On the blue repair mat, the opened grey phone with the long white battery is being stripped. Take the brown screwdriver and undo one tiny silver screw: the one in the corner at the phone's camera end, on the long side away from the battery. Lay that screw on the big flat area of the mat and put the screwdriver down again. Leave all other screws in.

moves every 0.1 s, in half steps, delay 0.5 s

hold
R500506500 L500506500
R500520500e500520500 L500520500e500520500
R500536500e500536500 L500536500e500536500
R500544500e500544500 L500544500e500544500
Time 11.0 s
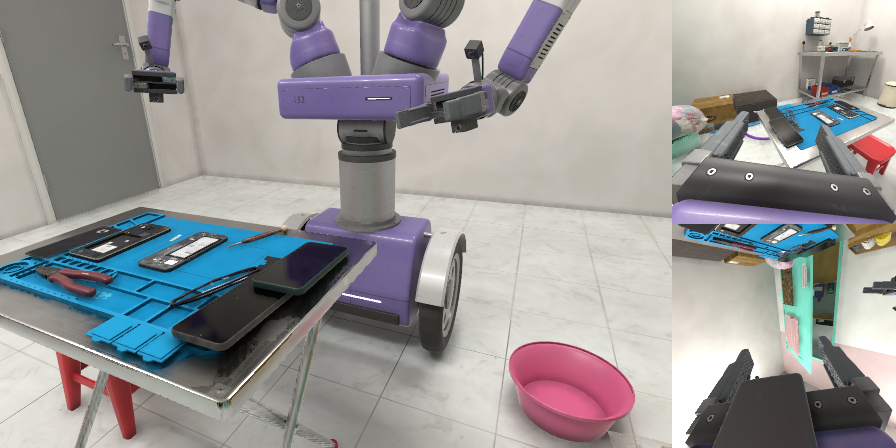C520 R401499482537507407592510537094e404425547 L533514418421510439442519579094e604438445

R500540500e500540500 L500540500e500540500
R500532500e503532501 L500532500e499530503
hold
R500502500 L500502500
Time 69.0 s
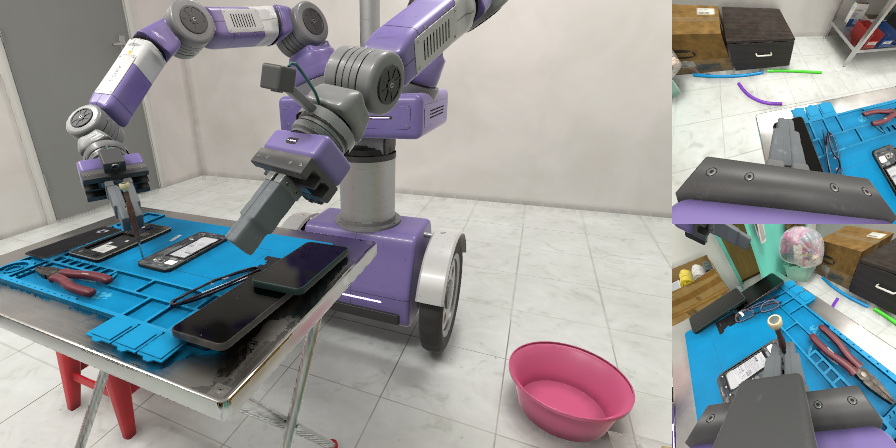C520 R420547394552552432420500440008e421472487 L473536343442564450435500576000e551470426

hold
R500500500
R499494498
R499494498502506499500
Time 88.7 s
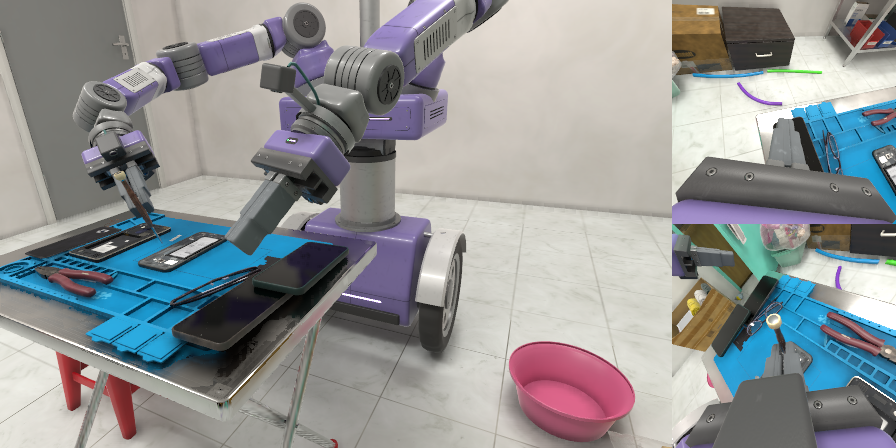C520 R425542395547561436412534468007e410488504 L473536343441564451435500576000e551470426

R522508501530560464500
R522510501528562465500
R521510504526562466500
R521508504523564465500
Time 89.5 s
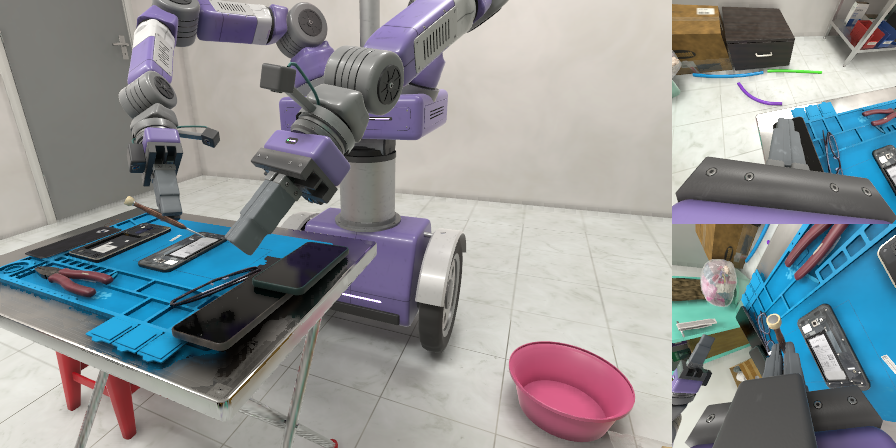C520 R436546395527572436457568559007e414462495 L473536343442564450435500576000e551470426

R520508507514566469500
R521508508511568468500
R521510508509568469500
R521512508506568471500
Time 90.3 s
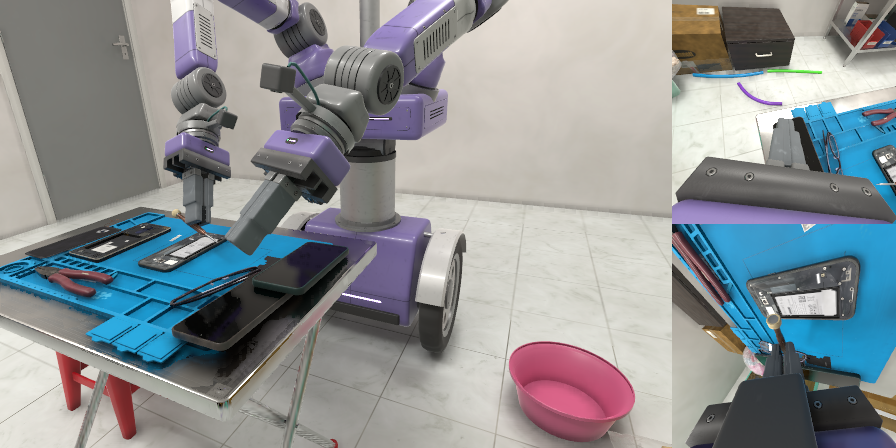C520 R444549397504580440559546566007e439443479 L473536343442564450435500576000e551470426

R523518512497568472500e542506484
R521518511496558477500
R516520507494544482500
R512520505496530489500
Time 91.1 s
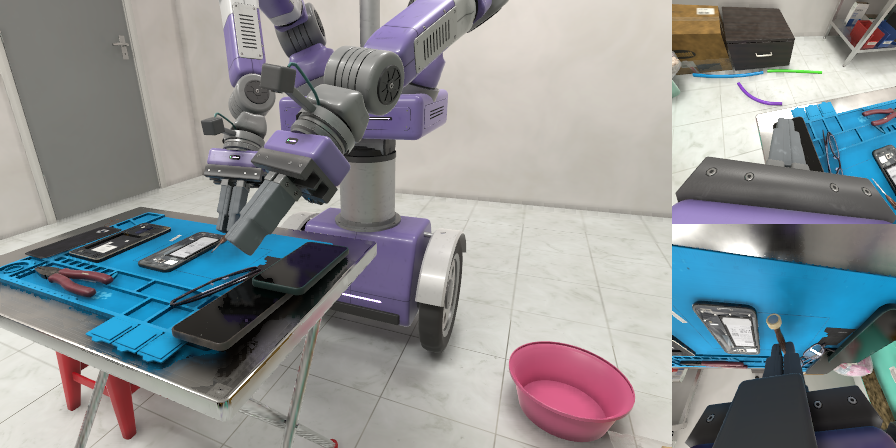C520 R454555401483583447598507479007e458442471 L473536343442564451435500576000e551470426

hold
hold
hold
hold
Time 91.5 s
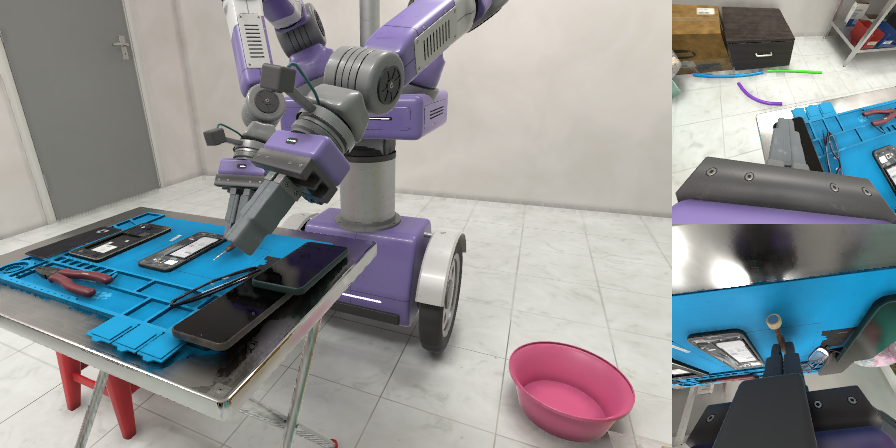C520 R456559402480583448593500464007e457446470 L473536343442564451435500576000e551470426

hold
R499498498
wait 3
R501504502
R501508502
R501510502
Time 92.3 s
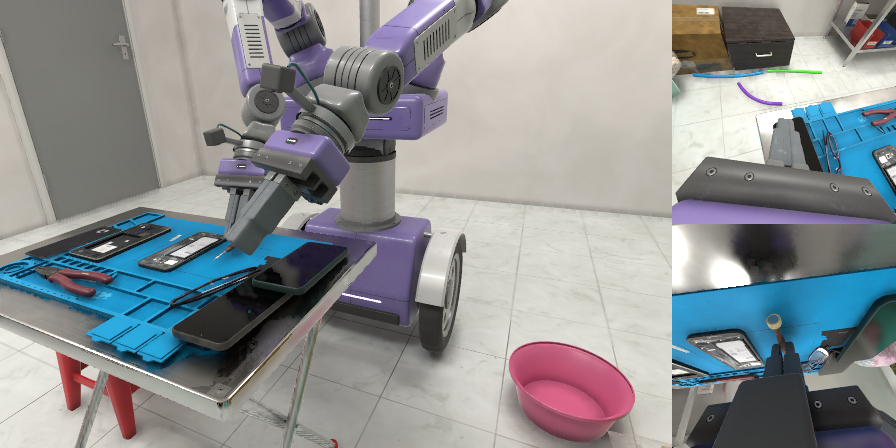C520 R456559402480583448593500464007e457446470 L473536343442564451435500576000e551470426

R502508499
R502506499
R500504500
hold
R500502500
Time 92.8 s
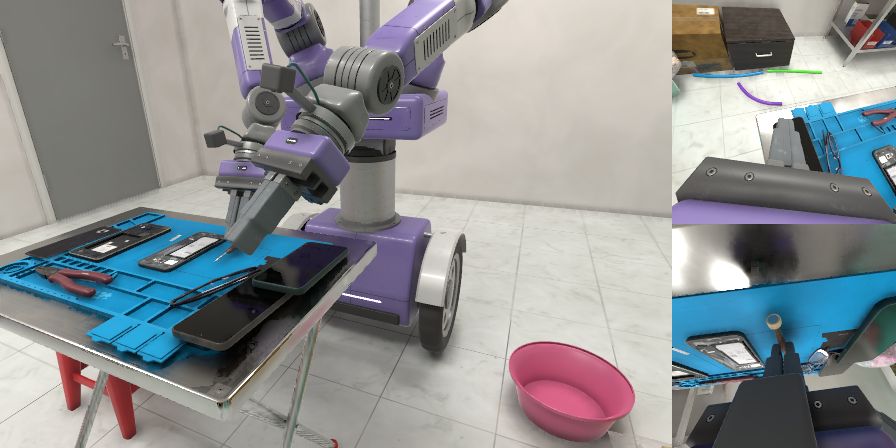C520 R456560402480583448593500464007e457446470 L473536343442564451435500576000e551470426

hold
hold
R500500500500500500513
hold
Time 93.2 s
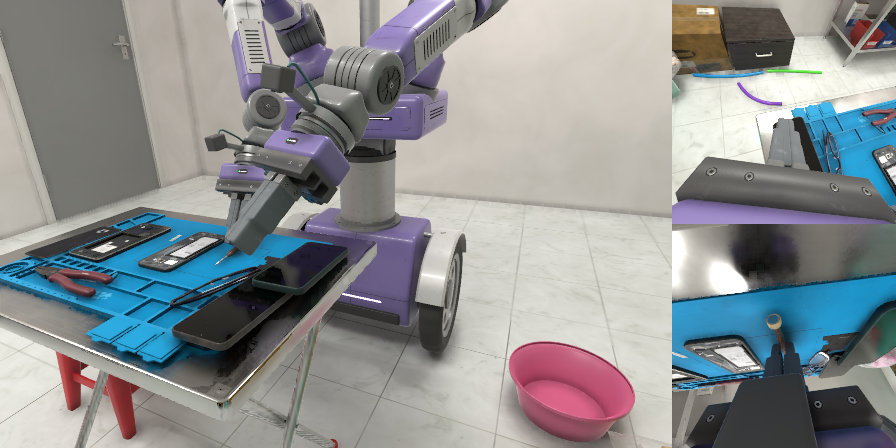C520 R456561402480583448593500464007e457448469 L473536343442564451435500576000e551470426

hold
hold
hold
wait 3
R502502503504500500500
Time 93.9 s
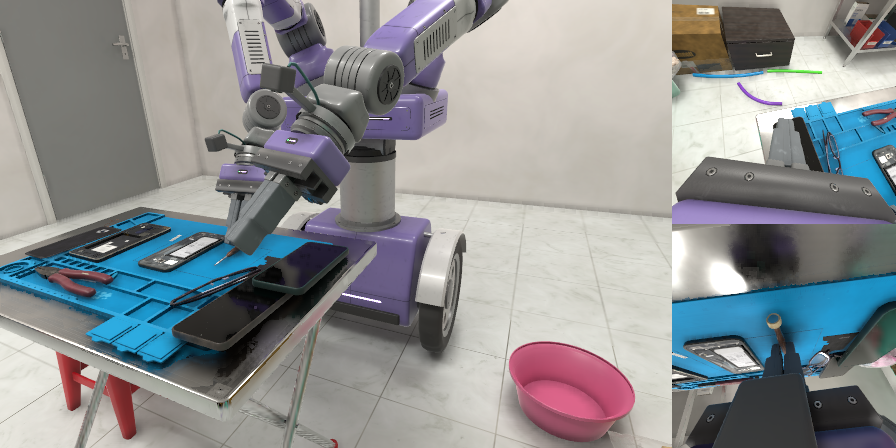C520 R456561402480583448593500464015e457448469 L473536343442564451435500576000e551470426

R503504505506502499500
R505504504
hold
R501502502
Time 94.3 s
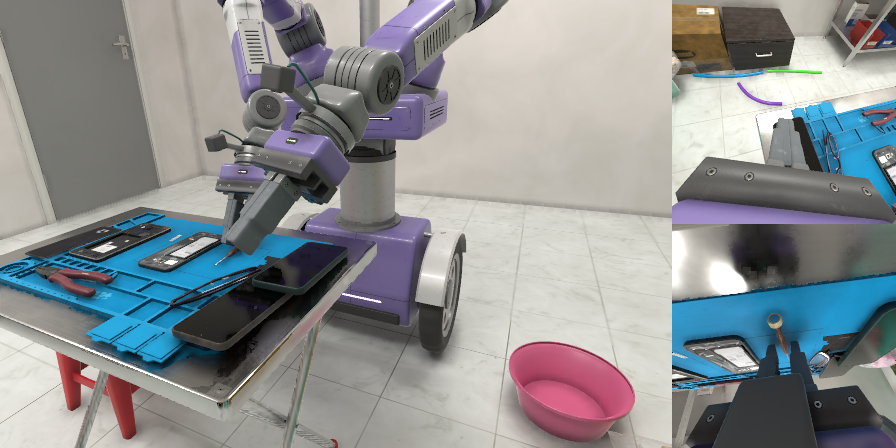C520 R456561402480583448593500464020e457448469 L473536343442564451435500576000e551470426

hold
R500502500
R500502500
R500502500
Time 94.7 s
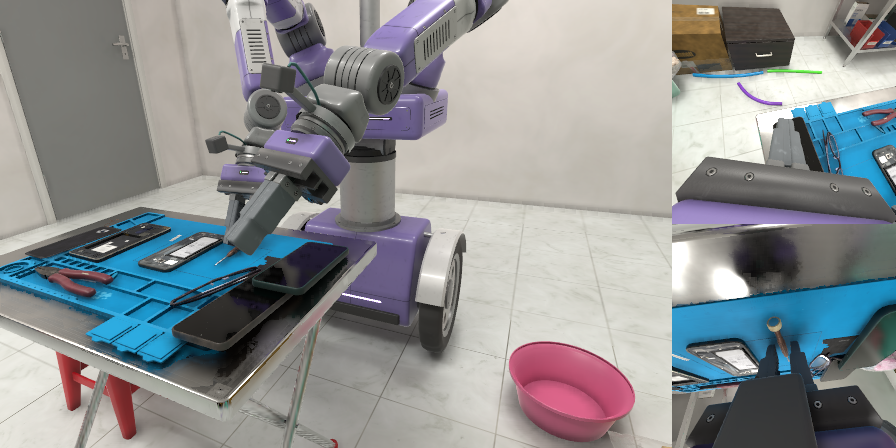C520 R456562403480585450593500463020e459448469 L473536343442564451435500576000e551470426

hold
hold
R500504500
hold
hold
R500502500502500499480
R500500500
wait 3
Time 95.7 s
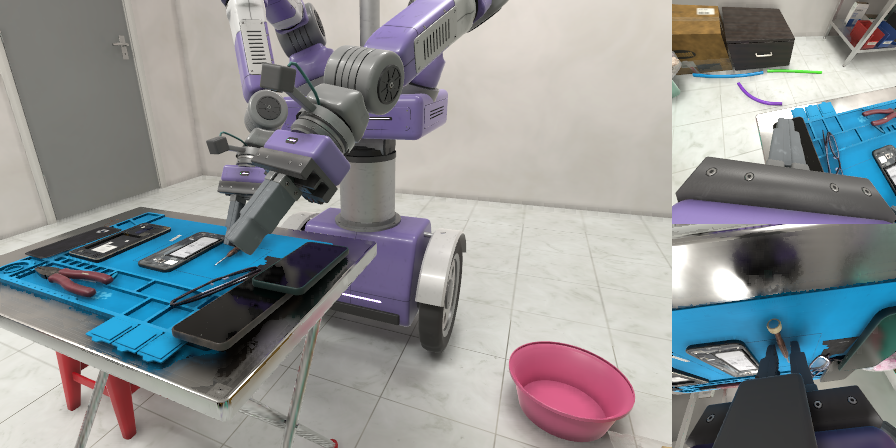C520 R456562403480584450593500463019e459448469 L473536343442564450435500576000e551470426

hold
hold
hold
R493480497502492508500
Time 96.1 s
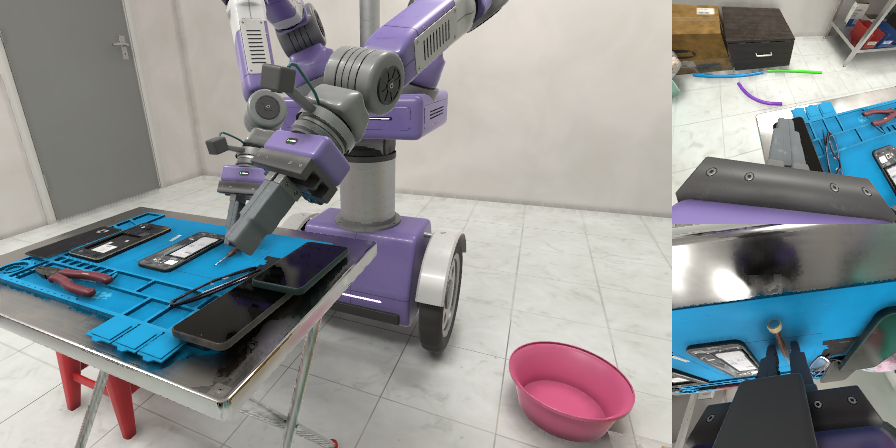C520 R456562403480585451593500463013e459448469 L473536343442564451435500576000e551470426

R487460494506484518500
R477456493513474530500
R468462489519464540500e616482496
R467468484519462540500e591496497
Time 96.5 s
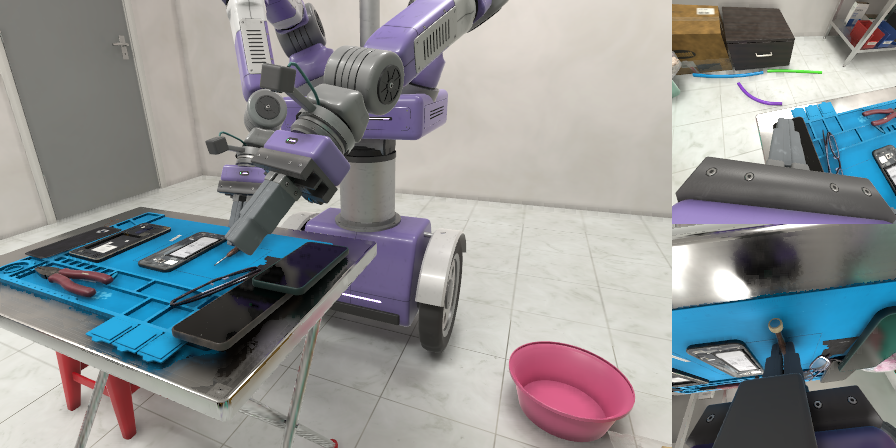C520 R456562403481585451593500463007e459448469 L473536343442564451435500576000e551470426

R473474486517468536500e514498501
R473484493518472534500e461500500
R472486491519470533500
R468482489526464540500
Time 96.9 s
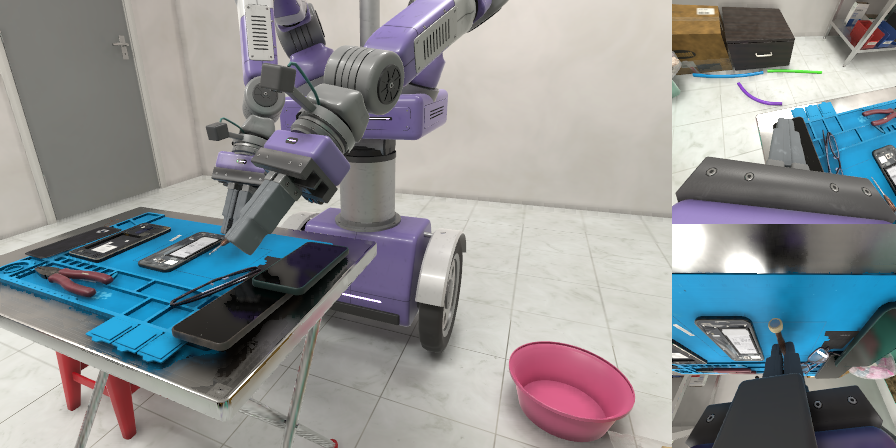C520 R454556402476585453596513474007e468442469 L473536343442564450435500576000e551470426

R460482491535458547500
R457482491540456548500
R457482491543456549500
R460482491546456547500
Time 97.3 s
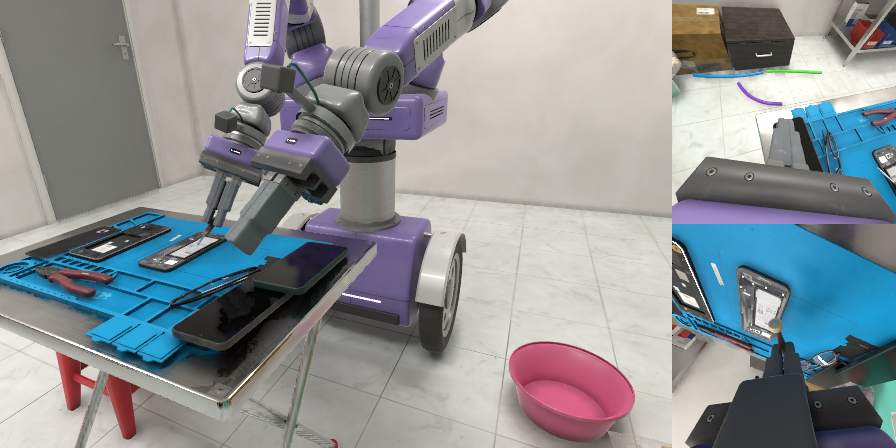C520 R447550399464583457591541502007e475441469 L473536343442564451436500576000e551470426

R463484492550458545500
R464484494552460544500
R464486494553460543500
R467488492556462539500
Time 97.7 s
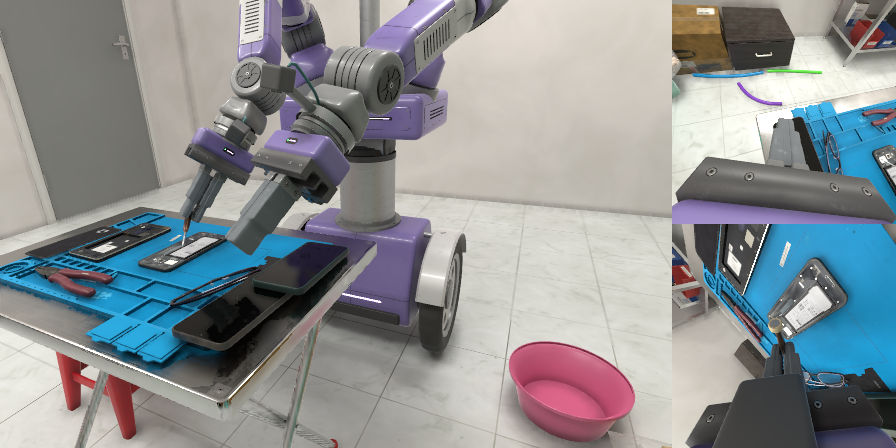C520 R439546397449578464568562539007e470444468 L473536343442564450435500576000e551470426

R471492494558466535500
R476498495553470531500
R481504495545476525500
R486510497536482518500
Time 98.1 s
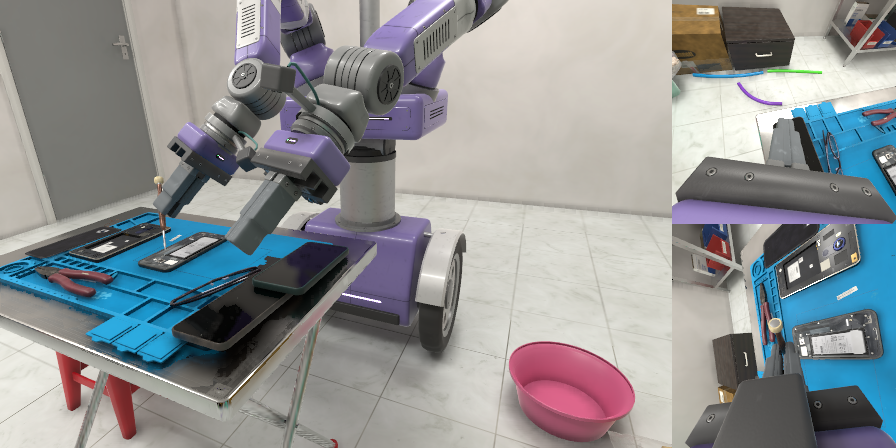C520 R431543396434570473529557577007e469451466 L473536343442564451435500576000e551470426

R489516497527486514500
R495518499517492509500
R499514498507496503500
R499508498
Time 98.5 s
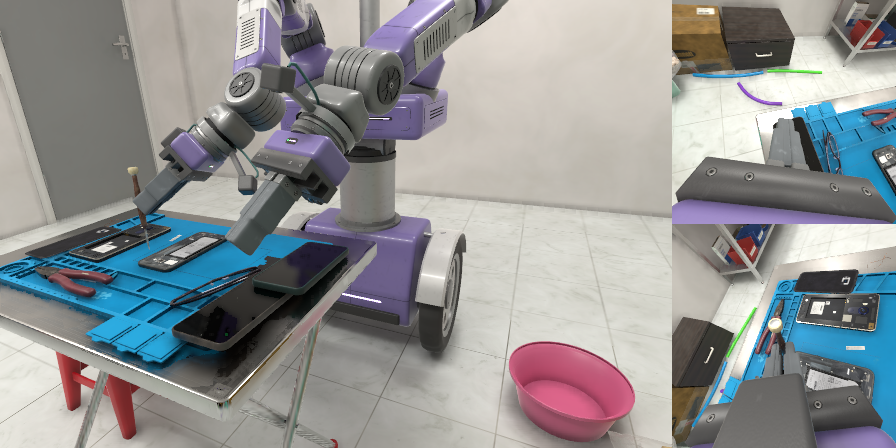C520 R424541395423561482496523597007e470460465 L473536343442564451435500576000e551470426

hold
R500500500
hold
R502500499501500502500
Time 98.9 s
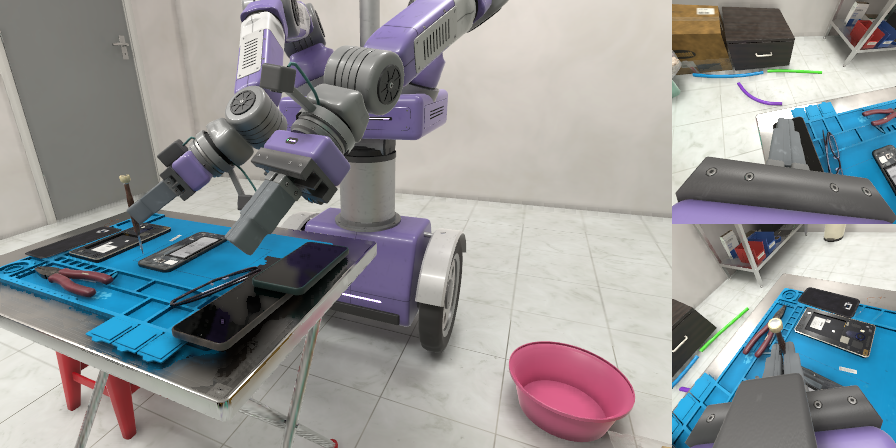C520 R422544394418556486484501599007e470469464 L473536343442564451435500576000e551470426

R500502500
R500504500499500503500
R500504500
hold
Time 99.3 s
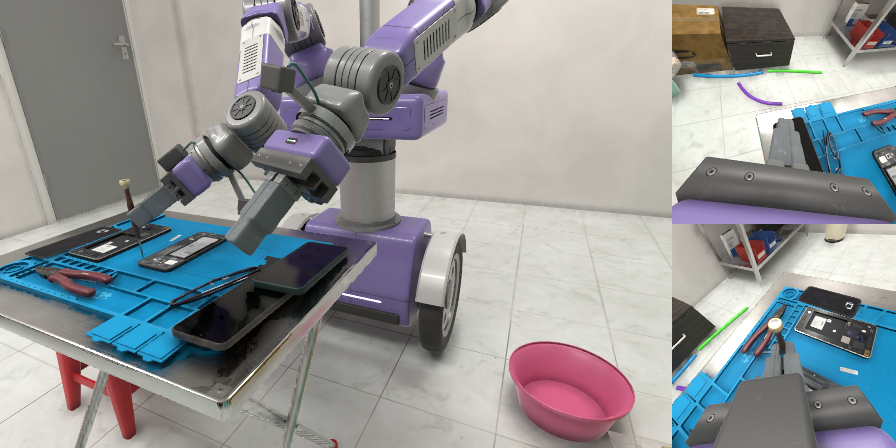C520 R422545394418556486483500599007e470470464 L473536343442564451435500576000e551470426

R500504500
R500504500
hold
hold
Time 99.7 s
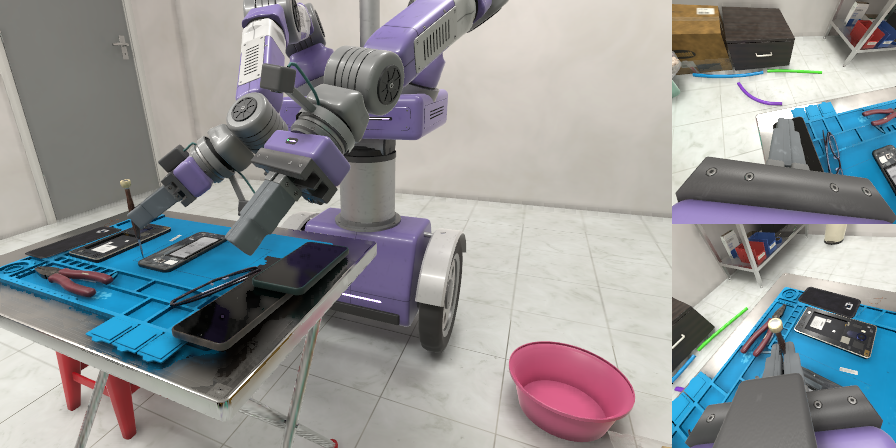C520 R422545394418555486483500599007e471471464 L473536343442564451435500576000e551470426

R500502500
R500504500
R501508502
R501508502502496499500
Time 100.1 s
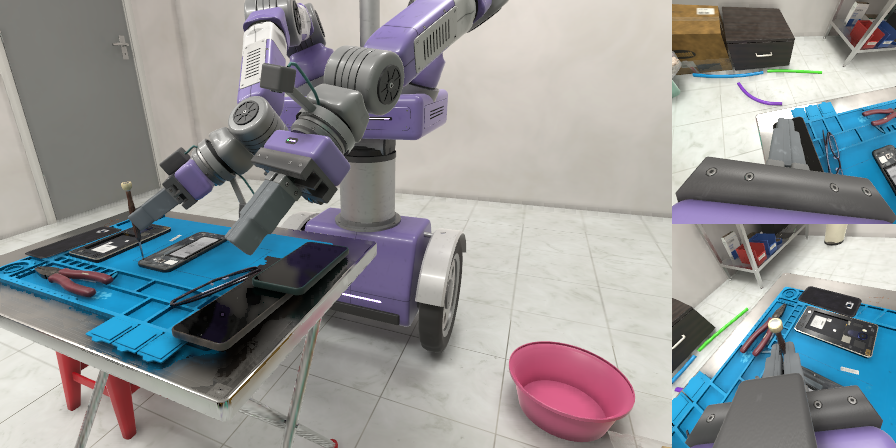C520 R422546394417554486483500599007e471472464 L473536343442564451435500576000e551470426

R501508502501492497500
R501508502501486497500
R501508502502478499500e505458501
R499508503501470497500
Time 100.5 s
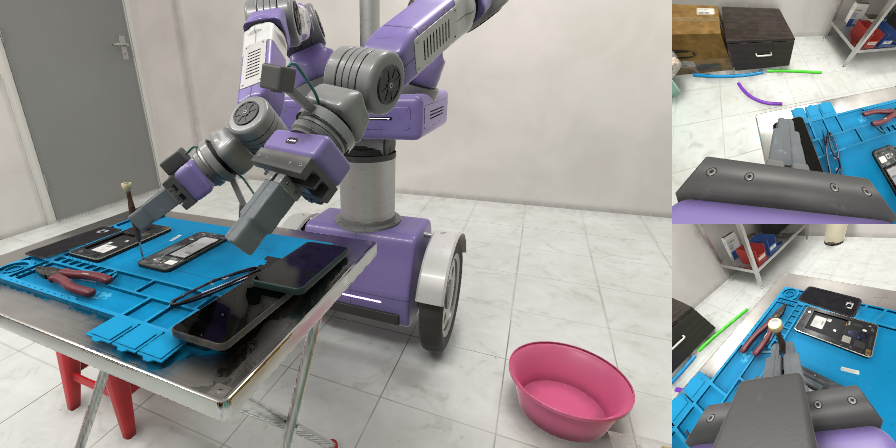C520 R422546394417554486483500599007e471473464 L473536343442564450435500576000e551470426

R499506503501464497500
R499506503501458497500
R499506503502454499500
R499506505502450499500
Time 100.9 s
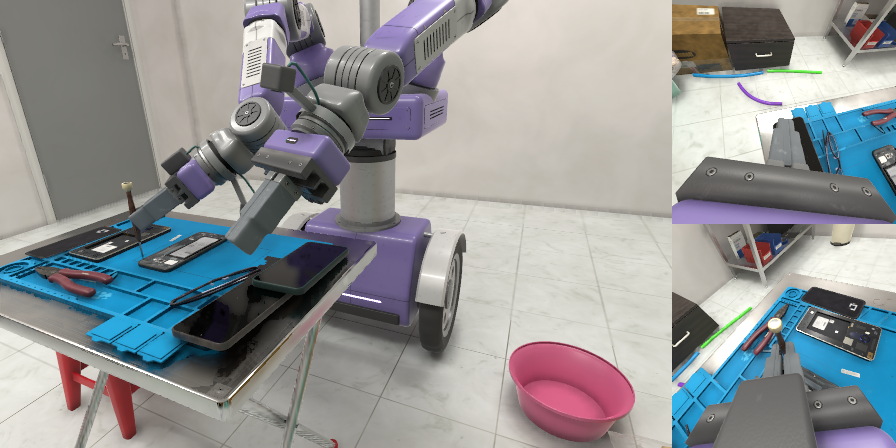C520 R422546394418554481478500597007e471469464 L473536343441564450435500576000e551470426

R497506507503450498500
R497508507503450498500
R498508504503448498500
R499508503503446498500
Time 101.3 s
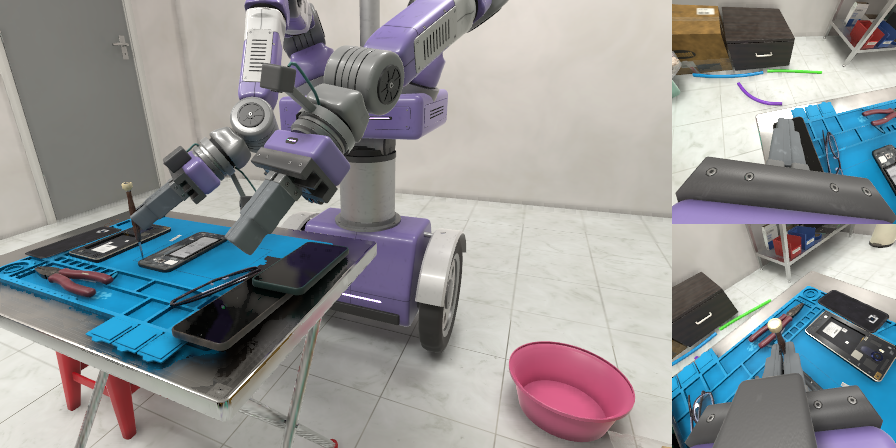C520 R422546394424553463457500590007e473457465 L473536343441564451436500576000e551470426

R499508503502446499500
R499508503502446499500
R499508503503446498500
R499508503503446501500
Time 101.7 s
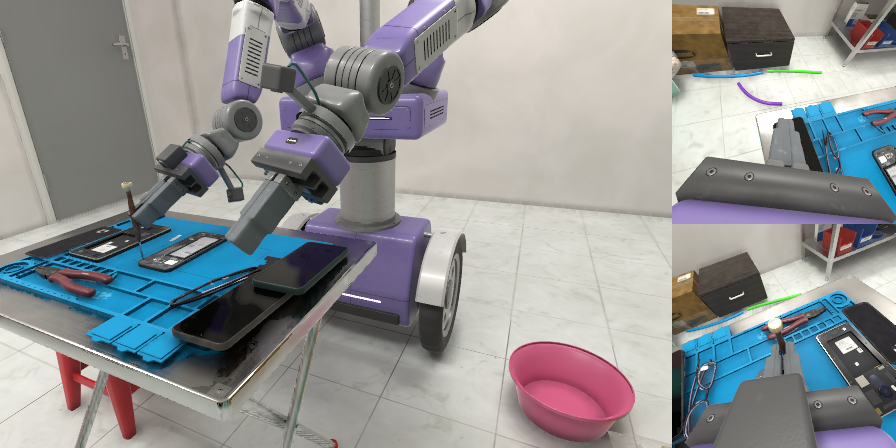C520 R422546394445553436424500565007e467450467 L473536343441564451436500576000e551470426

R499508503503448501500
R499508503502450499500
R497506502500454500500e450532530
R496506500501454502500e479534508
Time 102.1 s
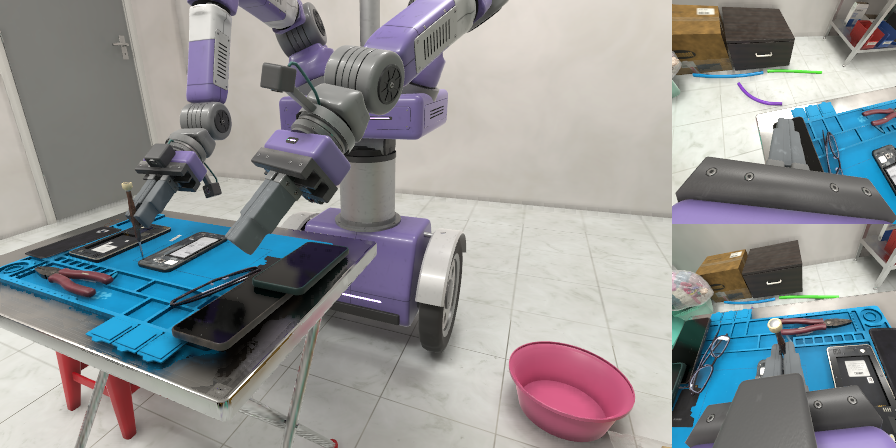C520 R421546394474553419405500531007e446448473 L473536343441564450436500576000e551470426

R497506499501452502500
R497506502503452501500
R498506504503456501500
R499506503503464501500
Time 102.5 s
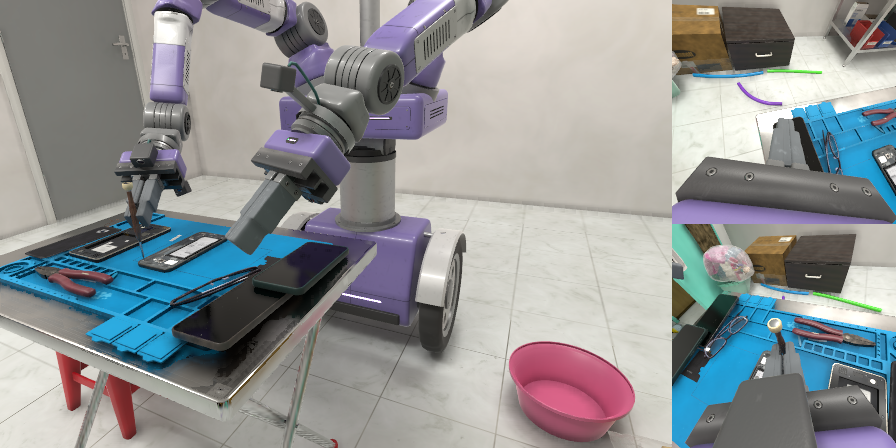C520 R422546394506554416400500493007e428452483 L473536343441564450436500576000e551470426

R499506503501472502500
R499506503501478502500
R499506503503484501500
R499506503503492501500
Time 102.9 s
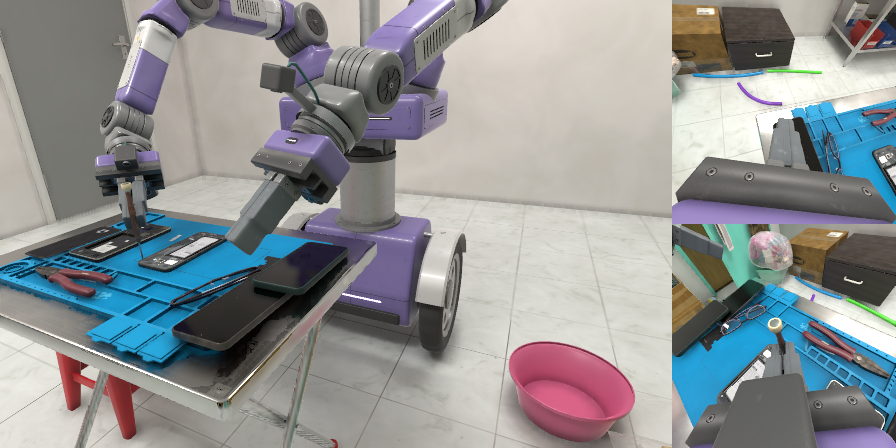C520 R421546394535553423409500459007e425460483 L473536343442564450435500576000e551470426

hold
hold
R500500500
R500494500
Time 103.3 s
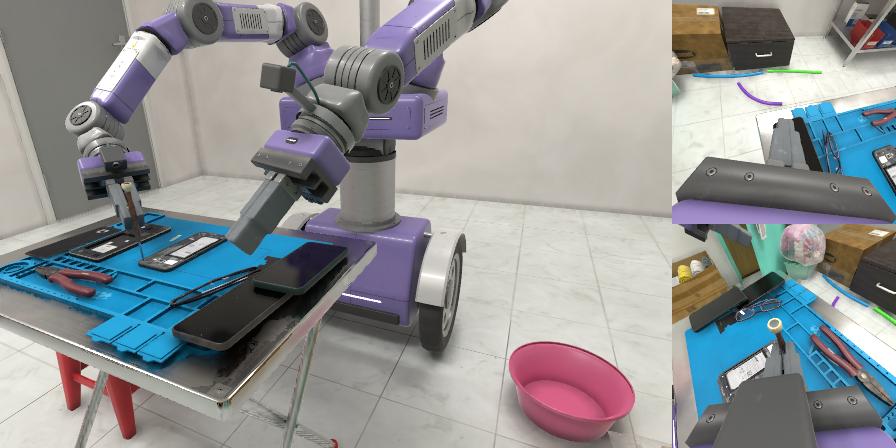C520 R421546394551554433421500439007e427470482 L473536343442564450435500576000e551470426

R500492500
R499492498
R499496498499504498500
R500498500499512498500
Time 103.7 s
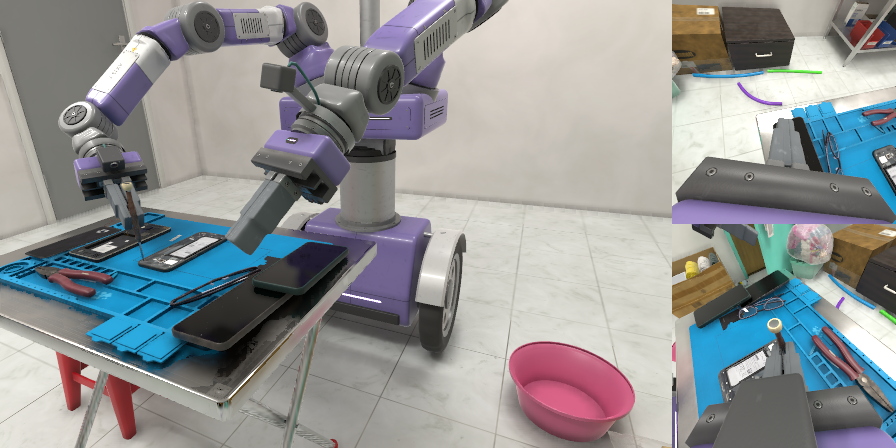C520 R421546394553554435423500437007e427472481 L473536343442564450435500576000e551470426

R500498500498524501500
R502498499498536501500
R502498499500548500500
R500498500500554500500
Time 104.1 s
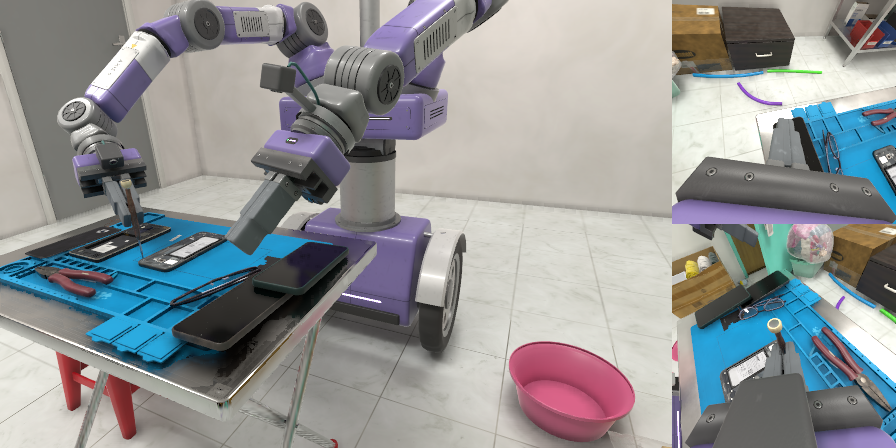C520 R421545394553555435423500437007e427471481 L473536343442564451435500576000e551470426

R501500502503550501500
R502502503502544499500
R504502502500540500500e516478493
R503502501500540500500
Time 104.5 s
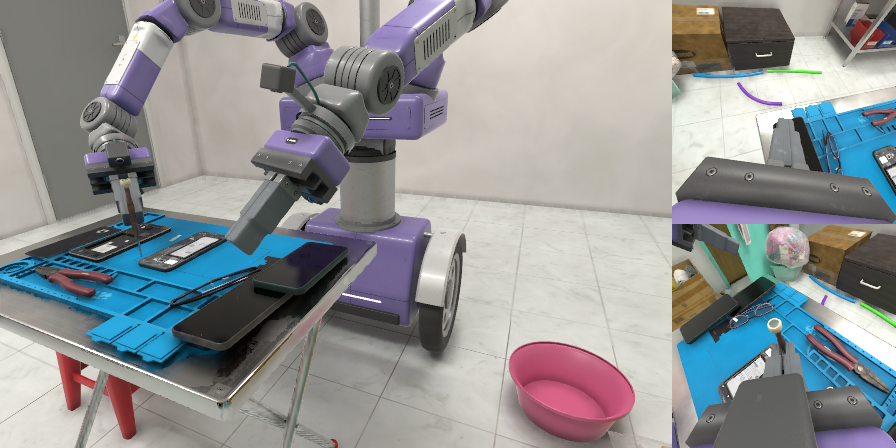C520 R421545394538554425411500455007e426462482 L473536343441564451436500576000e551470426

R499500498500546500500
R496498498501552502500
R497500499501556502500
R497500499501558502500
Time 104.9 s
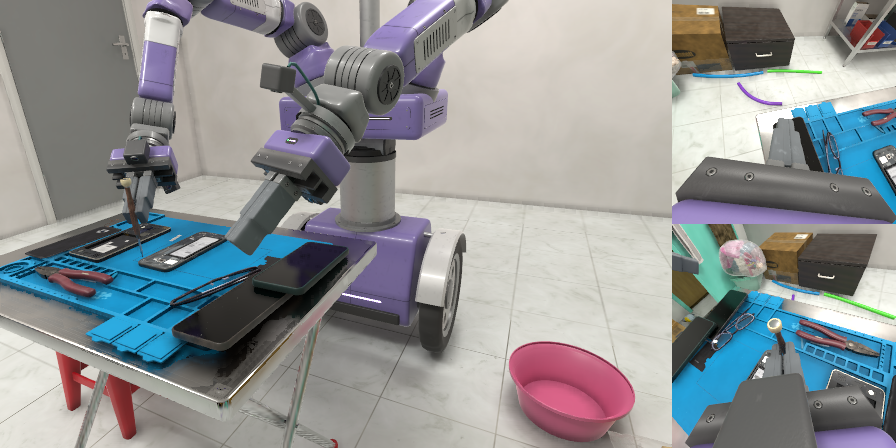C520 R421545394509554417401501489007e425452486 L473536343442564451435500576000e551470426

R497500499499558503500
R496498498498558501500
R498498497498558501500
R500498496498556501500e578528479
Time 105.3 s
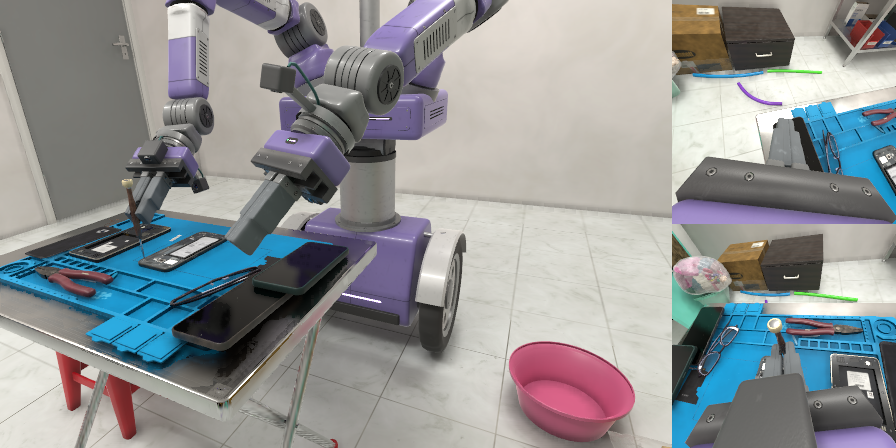C520 R422545394481555419403500523007e437447478 L473536343442564451435500576000e551470426

R504498495498554501500e534534487
R501500497498556501500e504544491
R500502500500560500500
R501504502502554499500
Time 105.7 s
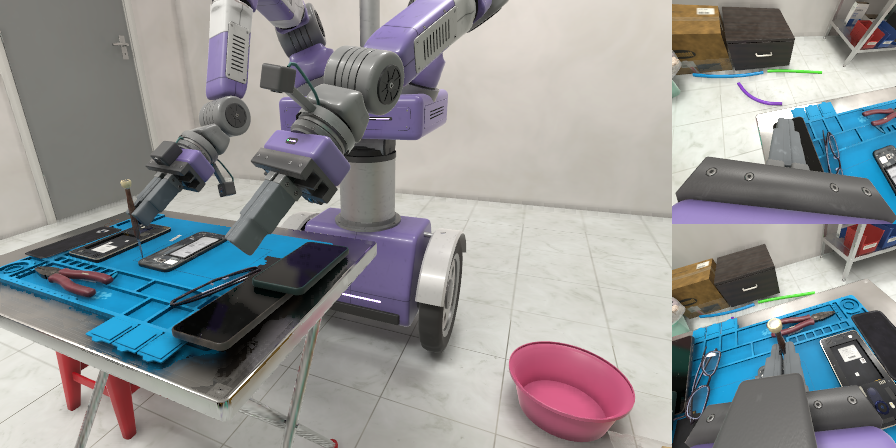C520 R421545394449555434421500561007e459447469 L473536343442564450435500576000e551470426

R501504502500544500500
R498504501500532500500
R500502500500520500500
R500500500500510500500
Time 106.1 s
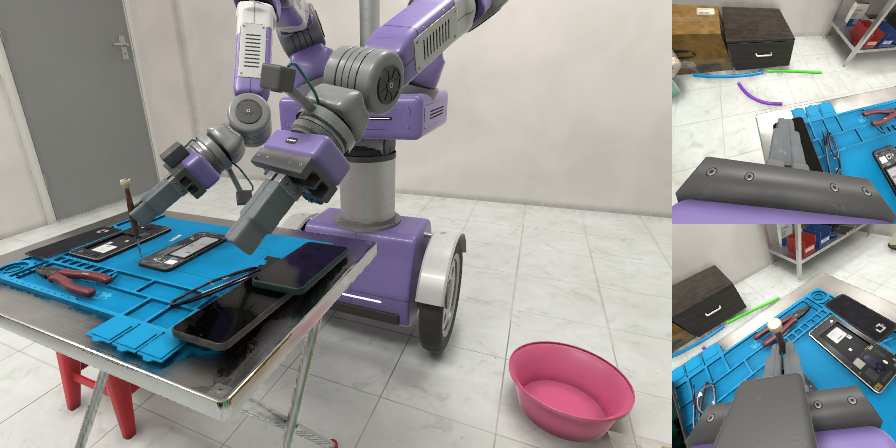C520 R422545393426554460452500588007e468455466 L473536343442564450435500576000e551470426

hold
R500502500
R500504500
hold
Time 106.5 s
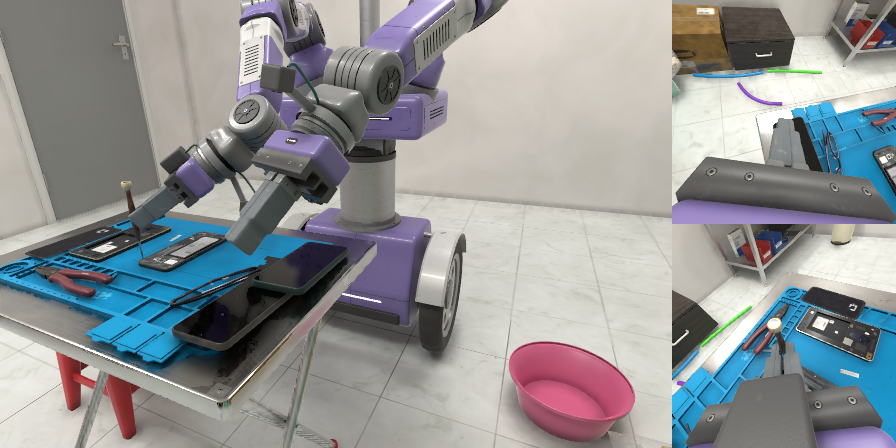C520 R422546394418555484481499598007e470469464 L473536343442564451435500576000e551470426

hold
R501506502
R501508502
R501508502499494498500
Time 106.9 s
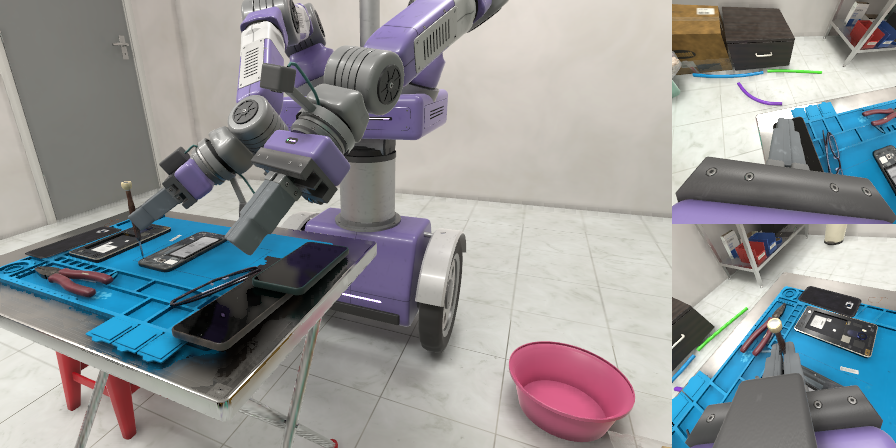C520 R422546394417555486483499599007e470472464 L473536343442564451435500576000e551470426

R499508503501488497500
R499508503501482497500
R501508502501476497500
R501508502502468499500
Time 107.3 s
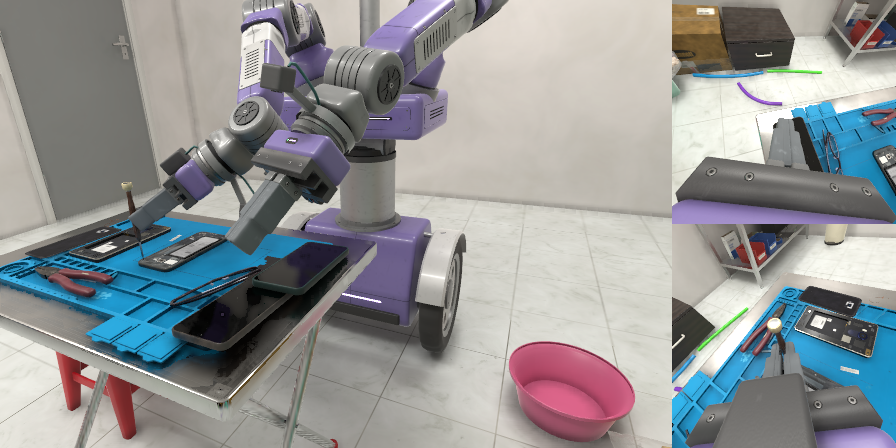C520 R422546394417554486483500599007e470473464 L473536343441564450435500576000e551470426

R502508503502464499500
R500508504501464497500
R500508504501464497500
R500508504503464498500
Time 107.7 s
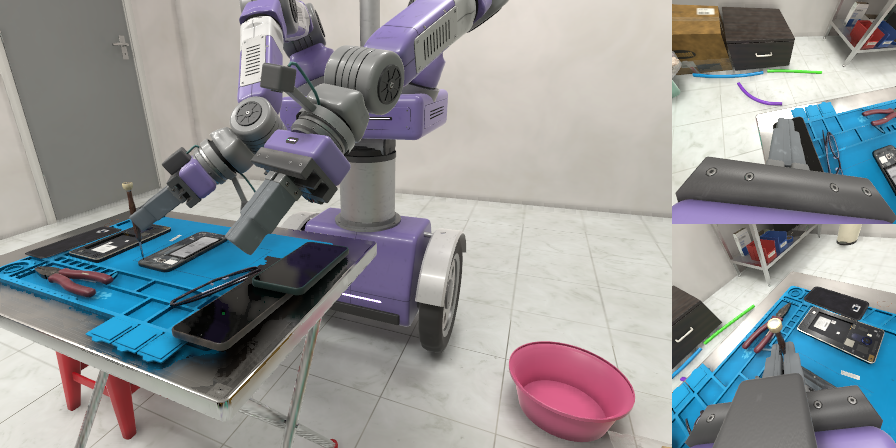C520 R422546394419554477473500596007e469467464 L473536343441564450435500576000e551470426

R499508503503464498500
R500508504503462498500
R499510505503462498500
R499510505503464498500
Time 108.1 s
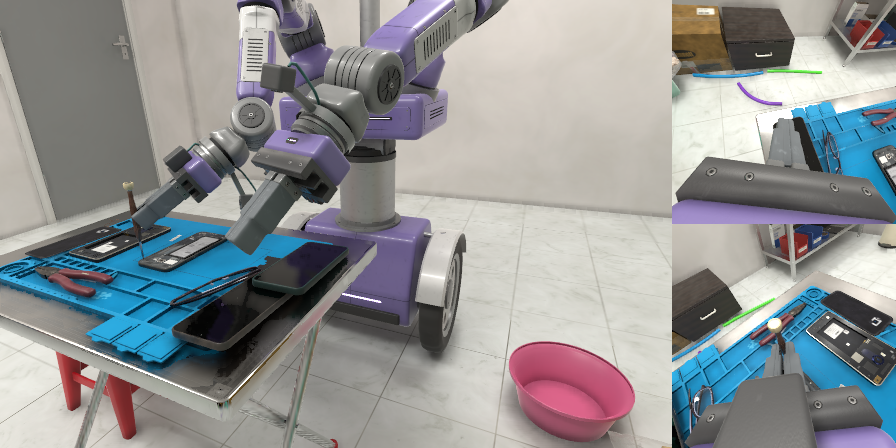C520 R422546394427554457449501586007e469457465 L473536343441564450436500576000e551470426

R500510504503464498500
R499510503503462498500
R499510503503462498500
R499510503503462498500
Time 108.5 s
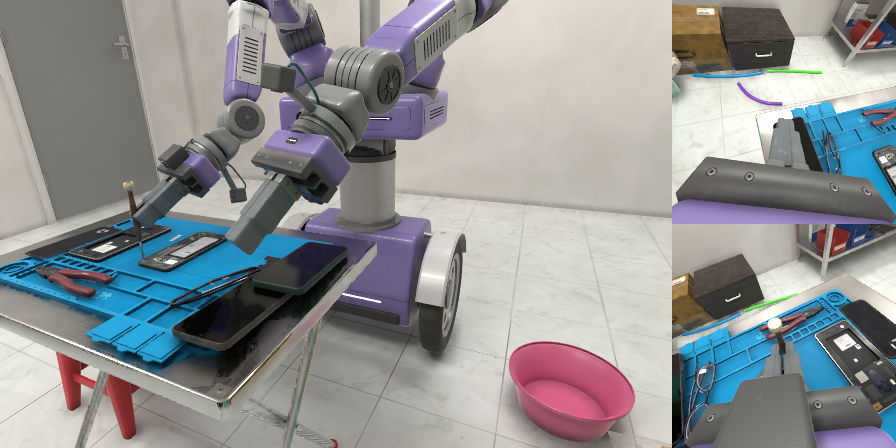C520 R422546394442553439427500569007e466451467 L473536343441564451436500576000e551470426

R499510503503464498500
R499510503503464501500
R499510503503462501500
R499510503503462498500
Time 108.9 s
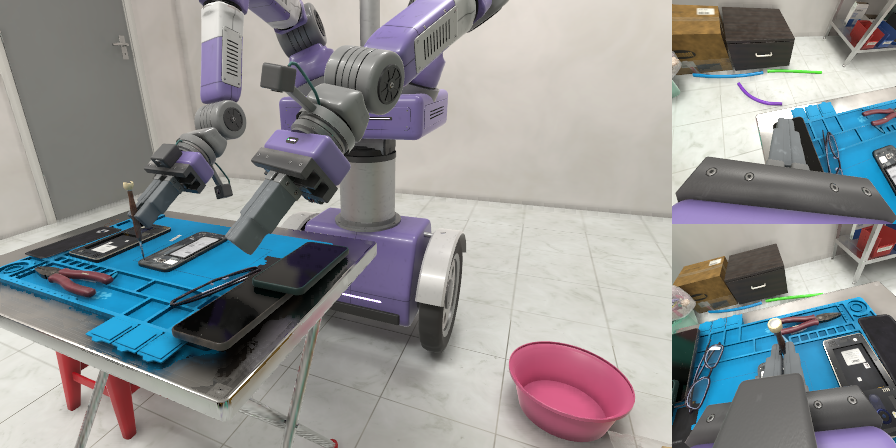C520 R422546395461554425412500547007e454448470 L473536343441564450436500576000e551470426

R499510503503462498500
R501510502503462501500
R501508502503462501500e448532533
R499508503503462501500e454534532
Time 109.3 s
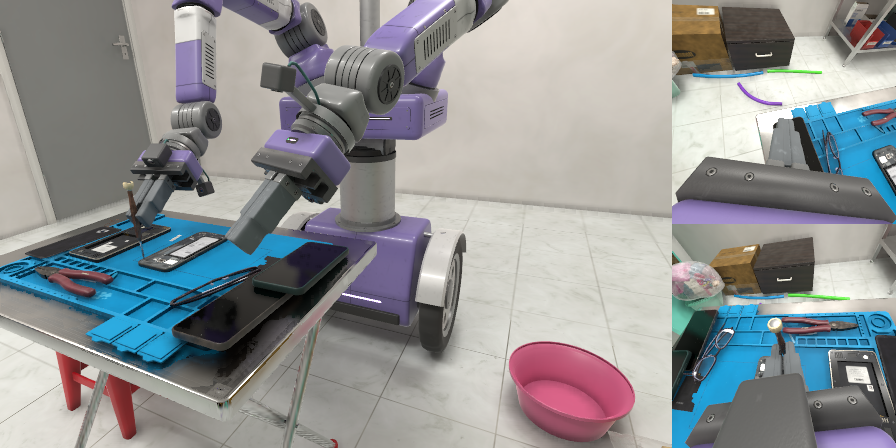C520 R422546395482554418402500521007e440448476 L473536343441564450436500576000e551470426

R497508502500464500500e470534520
R496506500500464500500e490530503
R496508500503464501500
R498508501504464502500
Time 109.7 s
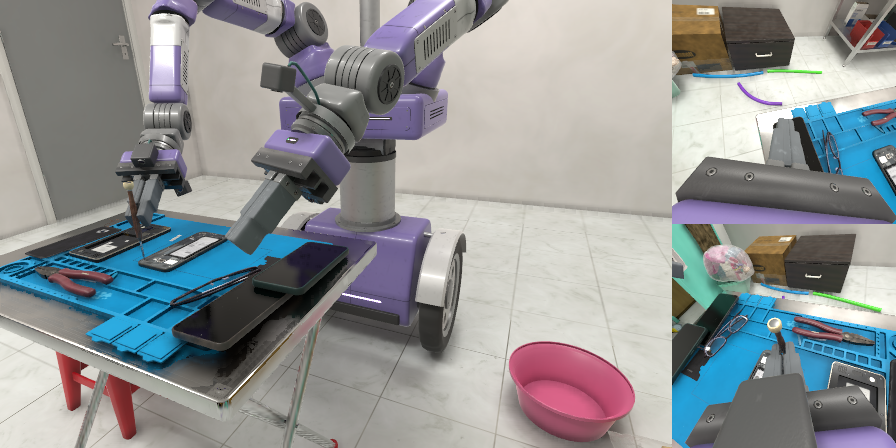C520 R422546395505554416400500494007e426452484 L473536343441564450435500576000e551470426

R498508501502464503500
R498508501501466502500
R498508501501472502500
R498508501502478503500
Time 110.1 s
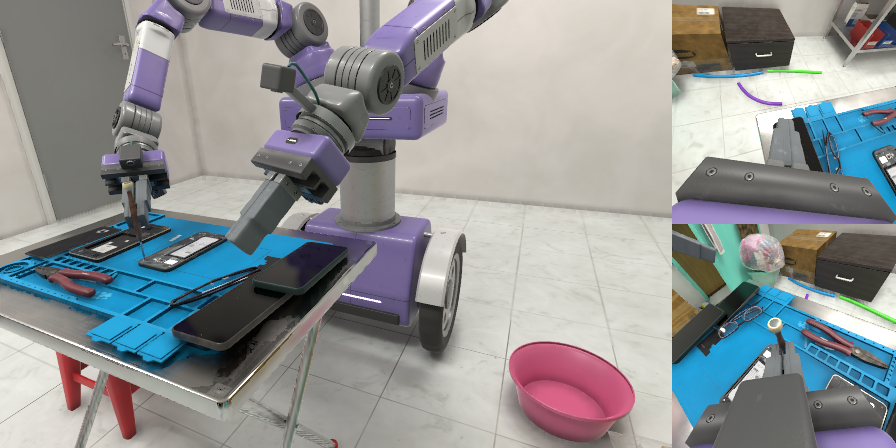C520 R421546395528553420406500467007e420458489 L473536343442564450435500576000e551470426

R501508502502484503500
hold
R501508502503498501500
hold
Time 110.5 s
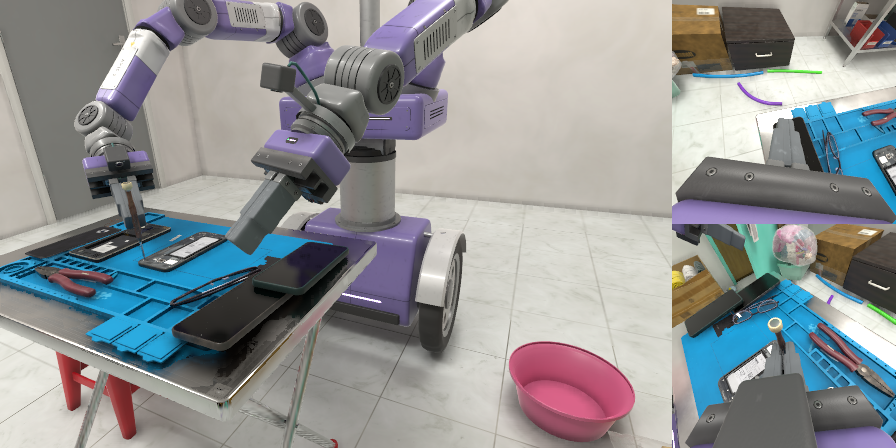C520 R421546395548554430417500444007e423466485 L473536343442564450435500576000e551470426

hold
R500502500
R500496500
R500494500
